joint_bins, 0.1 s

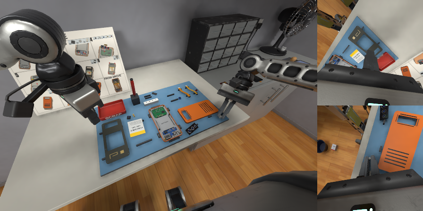R joints 66 78 -78 97 114 -90 -111, 335 -352 25, -31 42 -85, 80 59 0, 6. L joints 100 38 -88 120 101 -93 32, 348 107 140, 0 0 -100, 78 63 0, 0. Torso joints 384. Base. Head -15 47. Camera 117 -20 406, 65 -17 -74, -26 -97 0

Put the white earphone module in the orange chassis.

129 129 129 129 129 126 129 14 128 128 128 128 128 128 128 0 128 128 128 128 128 128
